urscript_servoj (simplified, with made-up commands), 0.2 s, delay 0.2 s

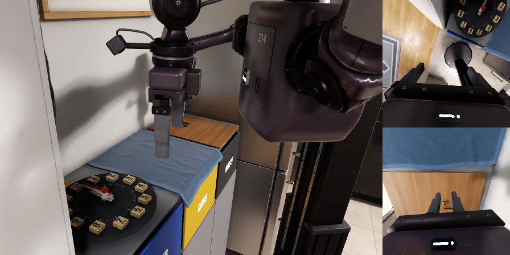R joints 90 112 -108 101 -72 -3 17, 238 -574 92, 0 1 -100, 88 -48 -1, 27. L joints 148 46 -116 136 -74 39 160, 328 158 342, 0 0 -100, -28 -96 0, 110. Torso joints 871. Base. Camera 365 605 553, -14 -90 -40, -99 14 5
right: servoj([1.5739, 1.9629, -1.8915, 1.7695, -1.2608, -0.0588, 0.2981])
right: rq_move(192)
left: servoj([2.5812, 0.7984, -2.0275, 2.3686, -1.2968, 0.6849, 2.7897])
left: rq_move(0)
set_torso([0.871])
set_base([0.000, 0.000, 0.0000])

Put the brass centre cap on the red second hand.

right: servoj([1.5139, 1.9878, -1.9476, 1.5919, -1.1448, 0.0103, 0.0929])
left: servoj([2.5804, 0.7983, -2.0296, 2.3667, -1.2972, 0.6834, 2.7866])
set_base([0.000, 0.000, 0.0002])
